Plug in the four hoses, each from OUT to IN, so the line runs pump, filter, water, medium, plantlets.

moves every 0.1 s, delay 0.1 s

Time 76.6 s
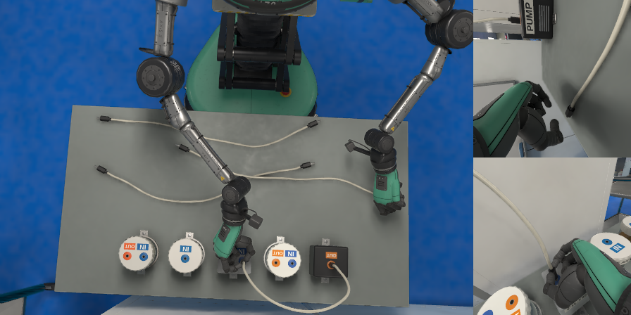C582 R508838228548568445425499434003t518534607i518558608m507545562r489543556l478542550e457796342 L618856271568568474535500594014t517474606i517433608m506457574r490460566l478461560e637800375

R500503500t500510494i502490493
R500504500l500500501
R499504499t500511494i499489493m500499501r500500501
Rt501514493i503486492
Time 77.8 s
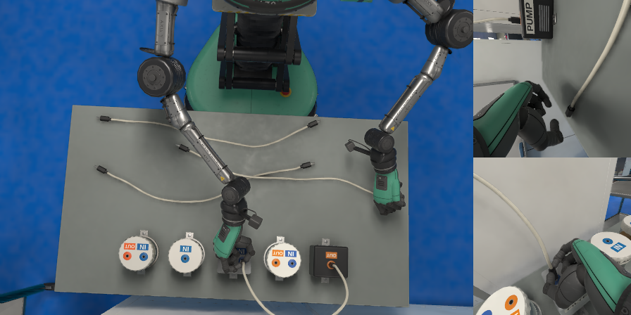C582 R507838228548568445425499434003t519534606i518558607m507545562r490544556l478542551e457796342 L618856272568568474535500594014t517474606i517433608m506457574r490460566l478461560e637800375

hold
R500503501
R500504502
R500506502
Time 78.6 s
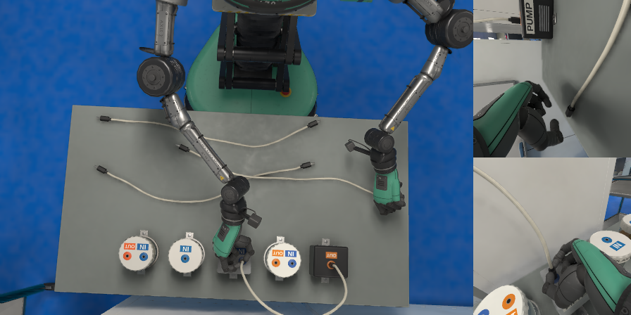C582 R507840228548568444425499434003t520534606i518558607m507545562r490544556l478542551e457797342 L618856272569568474535500594014t517474606i517433608m506457574r490460566l478461560e637800375

R501505501501501500500
hold
R501505501501500500500
hold
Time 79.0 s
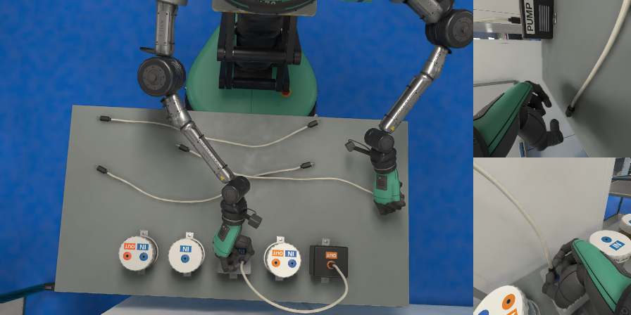C582 R507840228547568444424499435003t520534606i518558607m507545562r490544556l478542551e457797342 L618856272569568474535500594014t517474606i517433608m506457574r490460566l478461560e637800375

Rt499522486
hold
R501506501501500501500
R501506501503500502500
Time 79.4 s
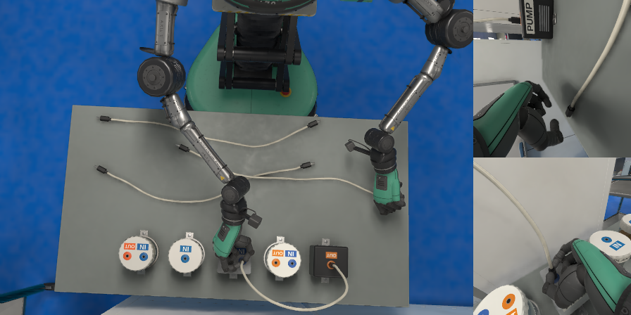C582 R507840228547569445425499434003t520534606i518558607m507545562r490544556l478542551e457797342 L618856272569568474535500594014t517474606i517433608m506457574r490460566l478461560e637800375

R501507501506500504500
R502508500508500506500
R502509500508500506500
R502509501505500505500
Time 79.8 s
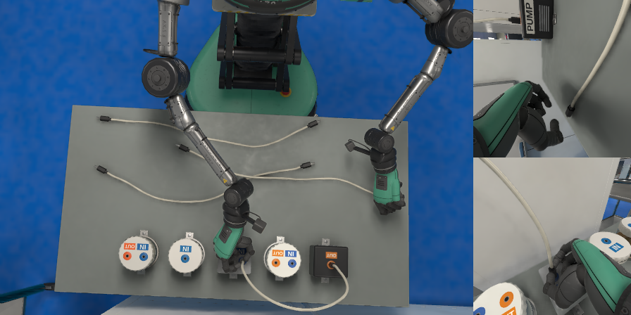C582 R507841229542576451425499434003t518534606i518558608m507545562r490544556l478542551e462795341 L618856272569568474535500594014t517474606i517433608m506457574r490460566l478461560e637800375

R501511501
R500511501502500501500
R500510501
hold
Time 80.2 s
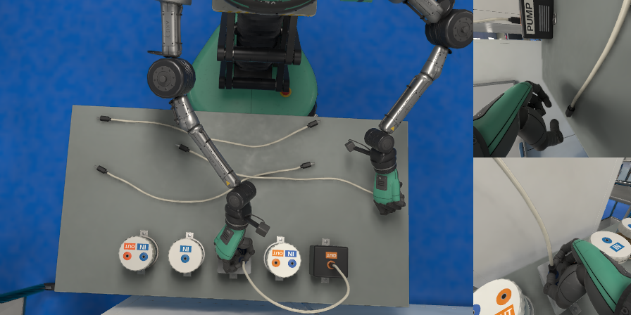C582 R507844229540579453425499434002t518534606i518558608m507545562r490544556l478542551e464795341 L618856272569568474535500594014t517474606i517433608m506457574r490460566l478461560e637800375

hold
R501505501
R501504501
R502501501502500502500
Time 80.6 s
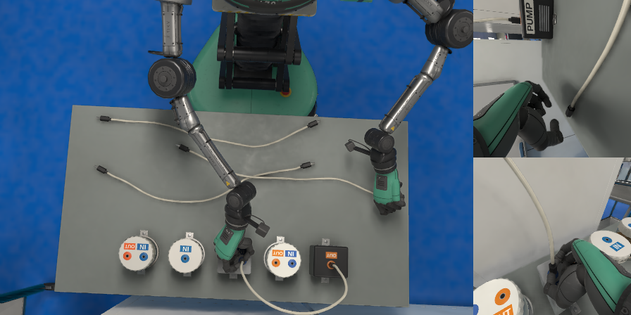C582 R507844229540579453425499434002t518534606i518558608m507545562r490544556l478542551e464795341 L618856272569568474535500594014t517474606i517433608m506457574r490460566l478461560e637800375

R502499501504500503500
R502499501504500503500
R502500501503500502500
R501503502
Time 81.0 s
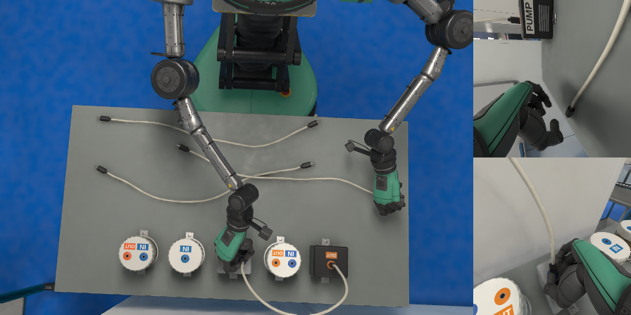C582 R507844229537583457425500434002t517534606i518558608m507545562r490544556l478542551e467793340 L618856271569568474535500594014t517474606i517433608m506457574r490460566l478461560e637800375

R501505502
hold
hold
hold
R501502502502500502500
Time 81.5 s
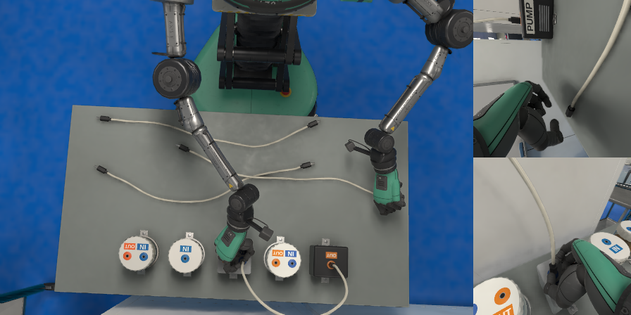C582 R507844229537583457425499434002t517535606i518559608m507545562r490544556l478542551e467793340 L618856271569568474535500594014t517474606i517433608m506457574r490460566l478461560e637800375

R501500502504500503500
R501499502504500503500
R501499502503500502500
R501502503
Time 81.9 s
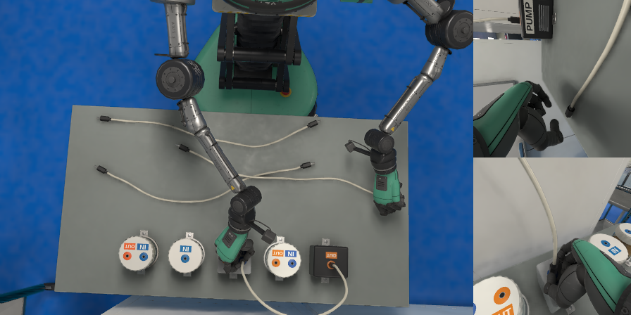C582 R507844229533586461425500434002t517535606i518559608m507545562r490544556l478542551e470791339 L618856271568568474535500594014t517474606i517433608m506457574r490460566l478461560e637800375

R501505503501501501500
hold
hold
hold
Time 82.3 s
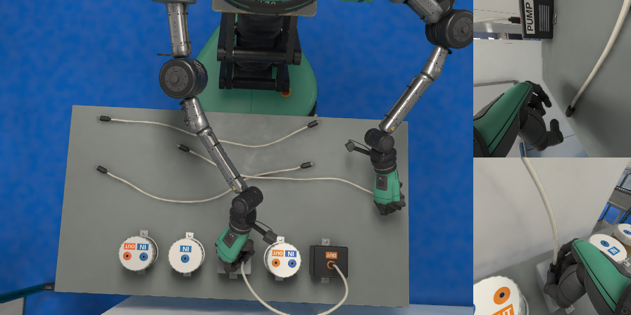C582 R507844229532586461424499435002t518535606i518559608m507545562r490544556l478542551e471791339 L618856271569568474535500594014t517474606i517433608m506457574r490460566l478461560e637800375

hold
R501502503502500501500
R501499503504500502500
R502499503504500503500
R501499503503500503500t501521486i505478483l501500500e508491498
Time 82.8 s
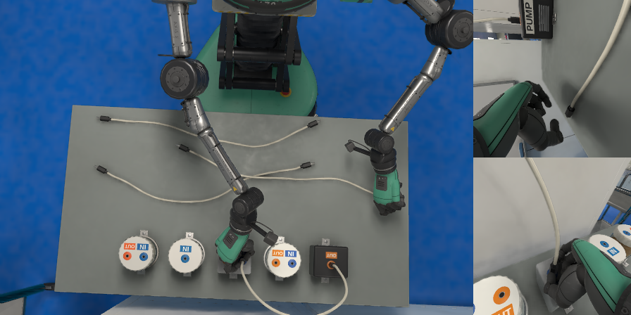C582 R507844229531588464424500435002t518535606i518559608m507545562r490544556l478542551e473789339 L618856271568568474535500594014t517474606i517433608m506457574r490460566l478461560e637800375

R501502503
R501504503
R501505503501500500500
hold
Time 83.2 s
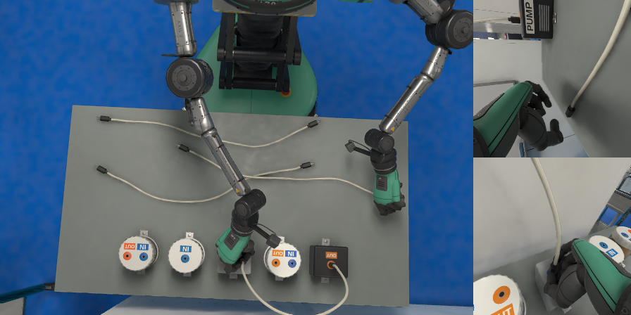C582 R507844229529589465424499435002t518535606i519559608m507545562r490544556l478542551e476788339 L618856271569568474535500594014t517474606i517433608m506457574r490460566l478461560e637800375

hold
R501502503t500516491i503482489
R501500503t500506497i501493497
R501499502499500499500t500499500i499500500
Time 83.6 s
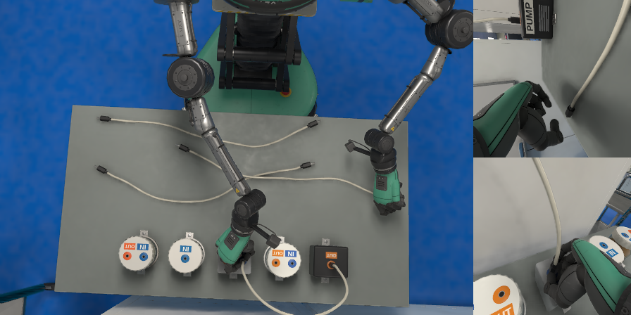C582 R507844229529590466424499435002t518535606i519559608m507545562r490544556l478542551e475787339 L618856271568568474535500594014t517474606i517433608m506457574r490460566l478461560e637800375

R501498502497500497500t500498500i499501500
R500494501494500494500t500498500i500502500
R500490500490500491500t500497500i500502500e467506500
R499488500488500489500i500502499e465506502
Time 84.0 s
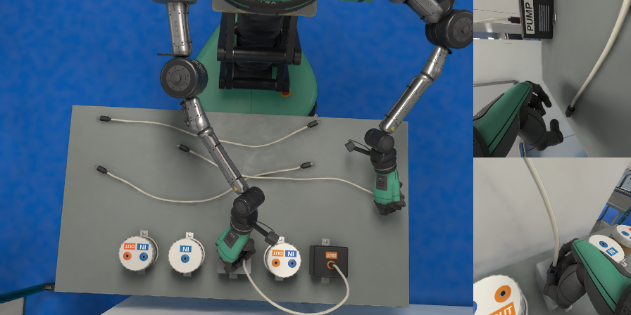C582 R508842229534585460424500435005t517533606i518561609m507545562r490544556l478542551e466790339 L618856272568568474535500594014t517474606i517433608m506457574r490460566l478461560e637800375

R499489500488500489500m500500502r500499501l500499501
R500490500489500490500m500499506r500500503
R500493500492500493500m500498507r500499504l501498505
R500496500495500496500m500499507r500498507l501499503
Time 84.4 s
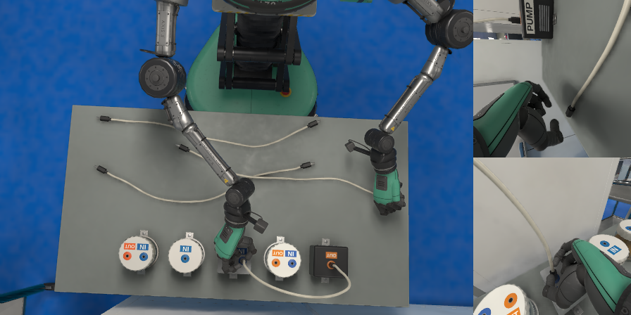C582 R508837229545572447424500435008t517531606i518563608m507544566r490543558l478541552e457793341 L618856271569568474535500594014t517474606i517433608m506457574r490460566l478461560e637800375

Rm500500506l501499505
Rr500500502l500499504
Rr500500502l500499504
Rt500501500i500499500r500499502
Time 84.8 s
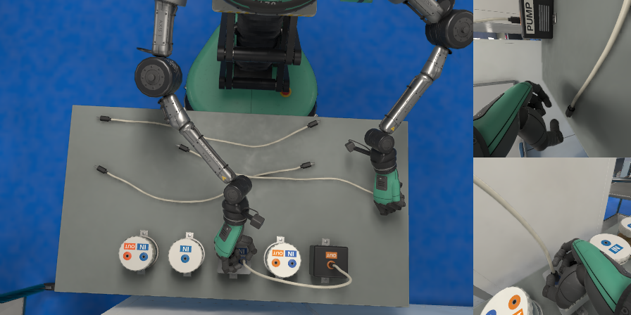C582 R508836229547569445424500435007t517531606i518563608m507543573r490541564l478539558e456793341 L618856271568568474535500594014t517474606i517433608m506457574r490460566l478461560e637800375

R499499501t500505500i500495500
R498499501501499501500
hold
Rt500500499i500498499
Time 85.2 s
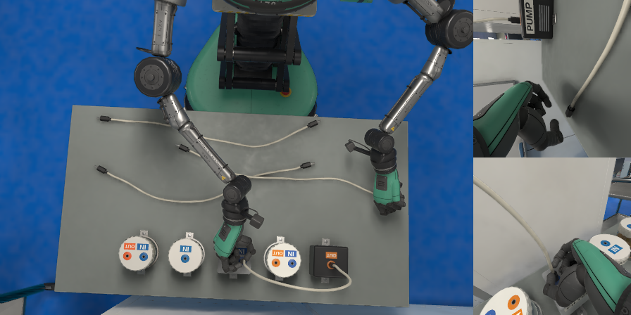C582 R507836229547570446425499434001t517535607i518559608m507543574r490540566l478539560e455793341 L618856271568568474535500594014t517474606i517433608m506457574r490460566l478461560e637800375

R500501500t500497500i500499500
Rt500502500i501495500
R501503500t500504500
R501504498t500504500i500495500
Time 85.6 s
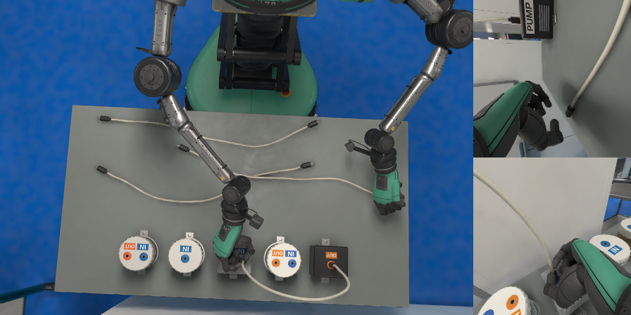C582 R507836229547570446425499434000t517535606i519556608m507543574r490540566l478539560e456793341 L618856271568568474535500594014t517474606i517433608m506457574r490460566l478461560e637800375

R501506498t500501499i500497499
R501509498t501510494i502489493m500500498r500500498l501501498
R501512499t502519488i504482487m500500497r500500497
R500513499t502522486i504479484m500500497r500500497l501500497
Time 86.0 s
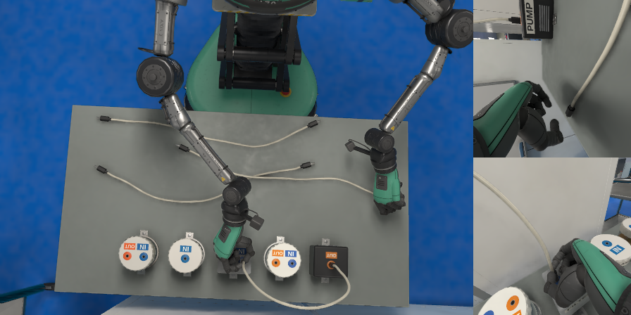C582 R508837228547569446425499434000t519537605i520554607m507543572r490540565l479539558e458793341 L618856272568568474535500594014t517474606i517433608m506457574r490460566l478461560e637800375

R499514500m500500497r500500497l501500498
R499516500t502520488i504480486m500500497r500500497l501500498
Ri504480487m500500497r500500497l500500498
Rm500500497r500500497l500500498
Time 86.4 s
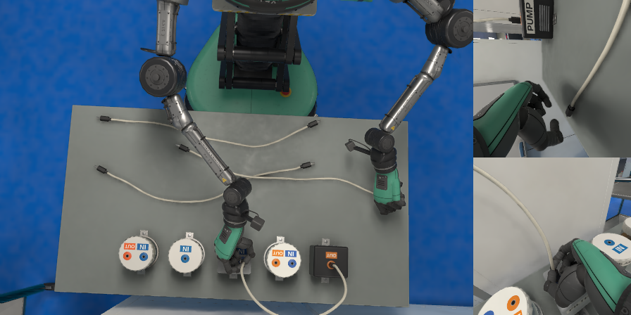C582 R508838227547569445425499434000t519538603i519554606m507543568r490540561l479540555e459794341 L618856272568568474535500594014t517474606i517433608m506457574r490460566l478461560e637800375

R499515502
Rm500500497r500501497l500501498
hold
hold
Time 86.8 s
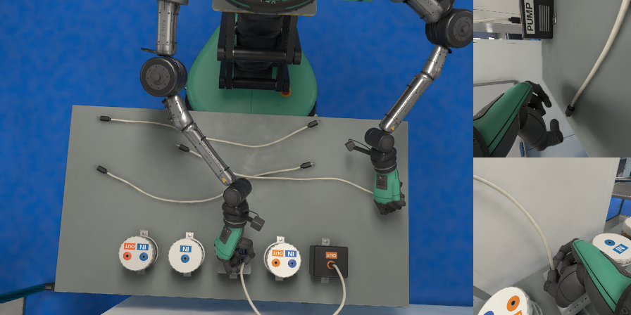C582 R508838227547569445425499434000t519538603i519554606m507544565r490541558l478540553e459794341 L618856272568568474535500594014t517474606i517433608m506457574r490460566l478461560e637800375

R498516503m500501498r500501499l500501499
R498517505
R498518505
R498516504m500501500r499501499l500501499
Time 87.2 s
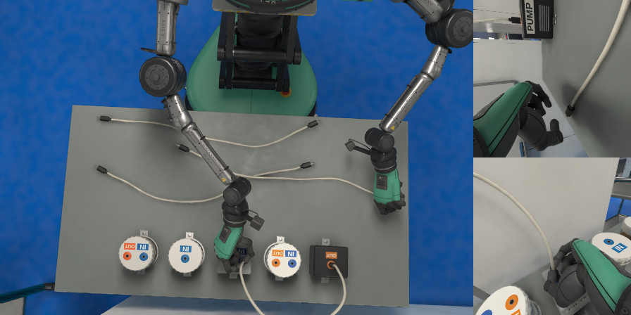C582 R508839228547569445425498434000t519538604i519554606m507544563r490542556l478541552e458794341 L618856272568568474535500594014t517474606i517433608m506457574r490460566l478461560e637800375

hold
hold
Rr500501500
hold
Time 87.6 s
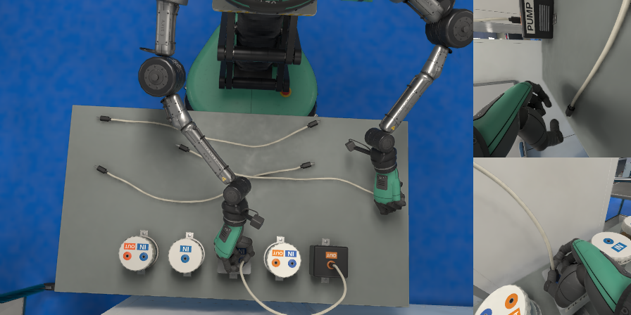C582 R508839228547569445425498434000t519538604i520554606m507545563r490542556l478542551e458794341 L618856272568568474535500594014t517474606i517433608m506457574r490460566l478461560e637800375

hold
hold
R499508502501501500500
R499500500500500500500t501513494i502487492m500499502r500499502l501499502
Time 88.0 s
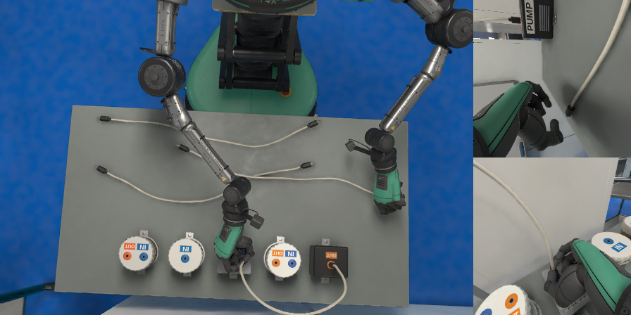C582 R508839228547569445425498434000t519538604i519554607m507545563r490543556l478542551e458794341 L618856272568568474535500594014t517474606i517433608m506457574r490460566l478461560e637800375

R500499500t499499500i499502499m500498507r500499504
R499499501t499490502i498512501m499500508r500497507l501498507
R497499504t499489502i498514501m499500506r500498507l500499504
R494497507t499490502m500501503r500499505l500499502e487498502
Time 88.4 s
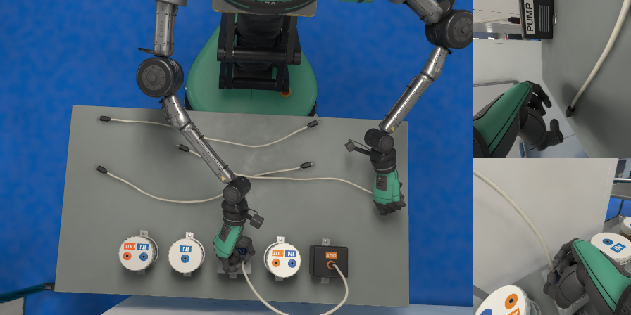C582 R507838229547569445425498434009t518530606i518564608m506544571r490540563l478540557e456795342 L618856271568568474535500594014t517474606i517433608m506457574r490460566l478461560e637800375

R489495512t499496501i499504500m500500502l500500502e477497504
R485493516m500499503r500500502
R487495515i500499500
R491496510
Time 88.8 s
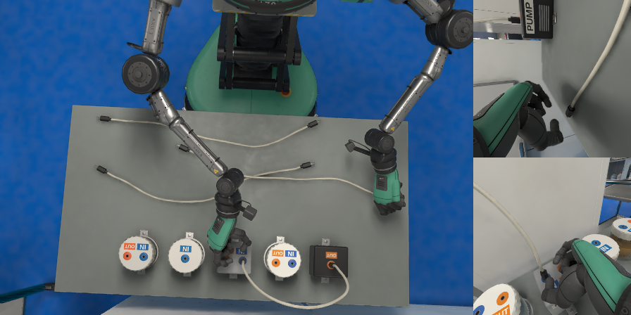C582 R502836234547569445425498434015t517526607i517568608m506543574r490540566l478540558e446794344 L618856271568568474535500594014t517474606i517433608m506457574r490460566l478461560e637800375

R496498505l500499501
R499500502
Rl501499501
hold
R500500501
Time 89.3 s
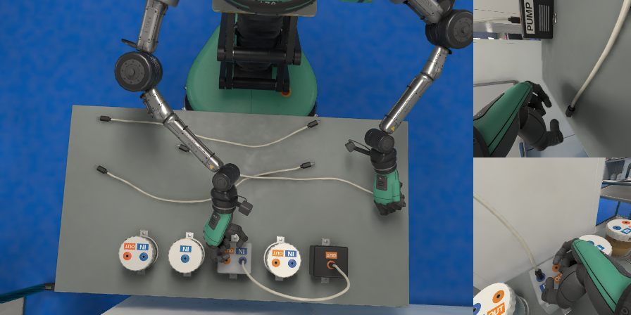C582 R501836236547569445425498434014t517526607i517568608m506543574r490540566l479539560e444794344 L618856271568568474535500594014t517474606i517433608m506457574r490460566l478461560e637800375

R497500505502500503500
R493500512504499506500
R488501521507497509500
R482502528510497512500
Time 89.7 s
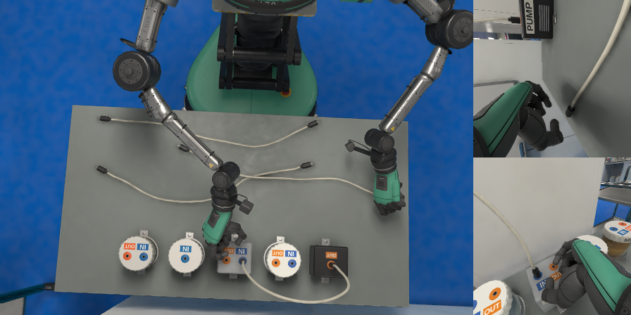C582 R499836239543574448426496433014t517526607i517568608m506543574r490540566l479539560e440793346 L618856271568568474535500594014t517474606i517433608m506457574r490460566l478461560e637800375

R481502532511497514500e479488505
R481502533511496515500
R481502533512496516500
R481503533512496516500
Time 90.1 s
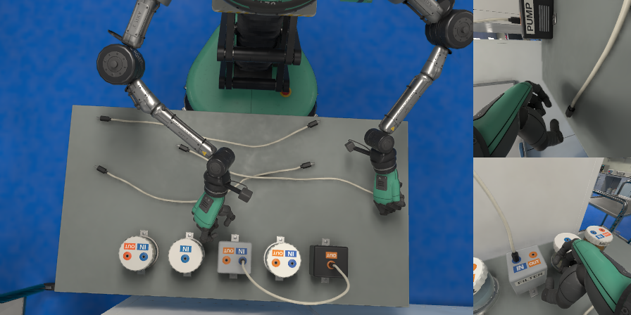C582 R491837253529588462430492429014t517526607i517568608m506543574r490540566l479539560e431789348 L618856271568568474535500594014t517474606i517433608m506457574r490460566l478461560e637800375

R481503532512496515500
R481504532512497515500
R483505531512497516500e492490502
R484505530512496516500
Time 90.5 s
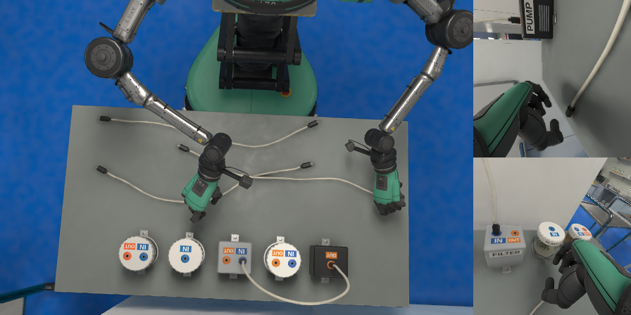C582 R482839267510597479436490424014t517526607i517568608m506543574r490540566l479539560e426785350 L618856271569568474535500594014t517474606i517433608m506457574r490460566l478461560e637800375

R485506529512496515500
R487508528512497515500
R488509528512497516500
R489509527512496516500
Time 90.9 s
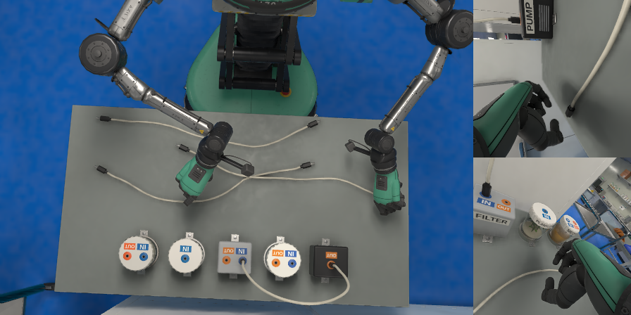C582 R475842280488599495442489419014t517526607i517568608m506543574r490540566l479539560e425784351 L618856271569568474535500594014t517474606i517433608m506457574r490460566l478461560e637800375

R491510526512496515500
R492511525512497515500e507498495
R492512524512497515500
R493512523511497515500
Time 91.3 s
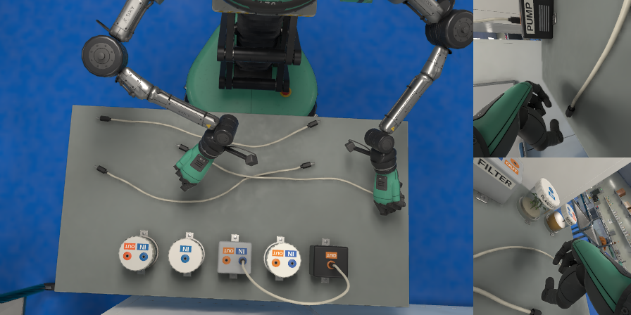C582 R470846292466593511448491415014t517526607i517568608m506543574r490540566l479539560e427784349 L618856271569568474535500594014t517474606i517433608m506457574r490460566l478461560e637800375

R494514523511497515500
R494514523512497515500
R494514523512497515500
R494513523511497514500e512501493
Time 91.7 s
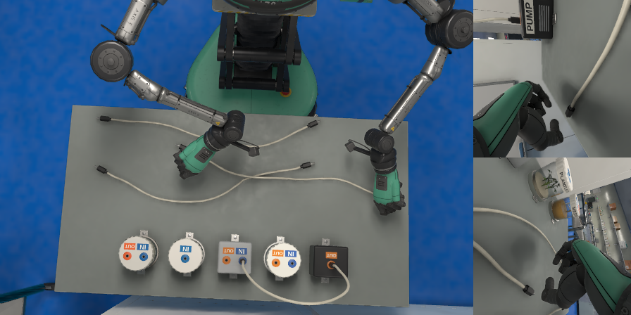C582 R467852302446581524454495411014t517526607i517568608m506543574r490540566l479539560e432787347 L618856271568568474535500594014t517474606i517433608m506457574r490460566l478461560e637800375

R495510518509497511500e511496493
R496506512506498508500e509496494
R498503506503499504500
hold
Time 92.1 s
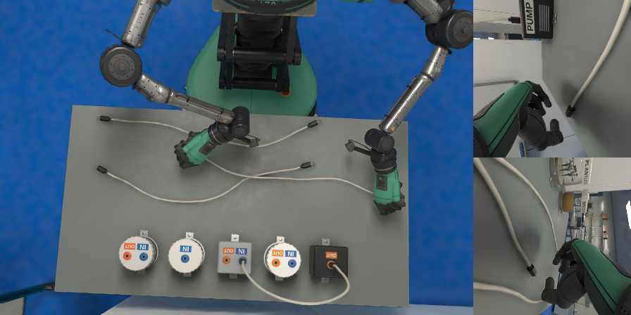C582 R464855309434569530458499409014t517526607i517568608m506543574r490540566l479539560e435785345 L618856271569568474535500594014t517474606i517433608m506457574r490460566l478461560e637800375

hold
hold
R500504500 L500503501
R500509500e505499498 L501508501
